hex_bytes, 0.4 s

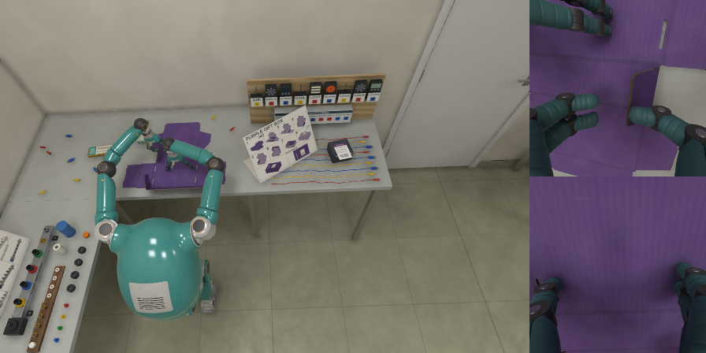R -566 1630 1144, 0 100 1, -100 0 -2, 126, tips 0 -76 145, 12 74 146, -12 74 147. L -677 1572 1238, 19 98 0, -98 19 -3, 31, tips 0 20 127, 12 -27 131, -12 -28 131. Base. Camera 1646, -3 83 55, 100 4 0

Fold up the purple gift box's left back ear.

8008008008008008001118008008008007FC80C80080080080A6AE996AC880E80EACC800853818800800800800800800800803802
